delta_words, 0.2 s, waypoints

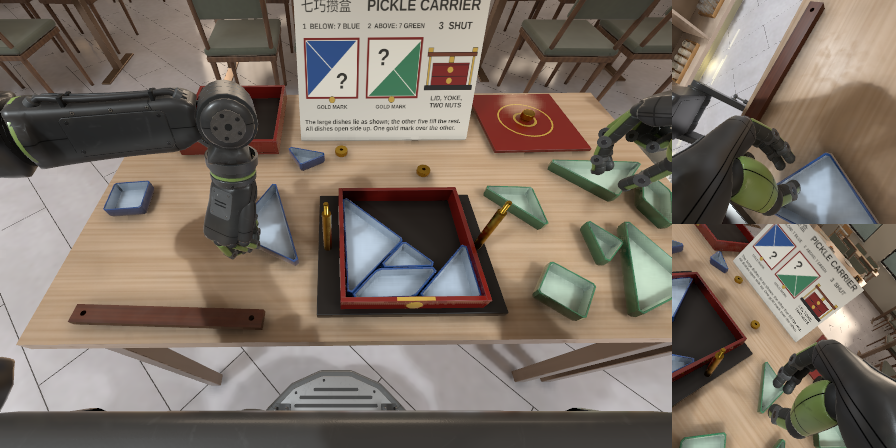R 368 278 276, 0 100 -1, -38 1 92, 18, tips 14 30 124, 23 63 126, 6 64 125, -10 40 66, -21 39 59. L -156 433 285, 16 94 30, 42 -34 84, 18, tips 15 -30 124, 24 -63 125, 7 -63 125, -10 -40 66, -21 -39 60. Base. Head 0 55. Camera 498, 0 82 57, 100 0 0

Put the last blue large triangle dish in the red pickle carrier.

R right 0 tipaway 0t500500500i500500500m500500500r500500500l500500499 L down 6 tipaway 0 open 1t500500500i500500500m500500500r500500500l500500500 B500500500
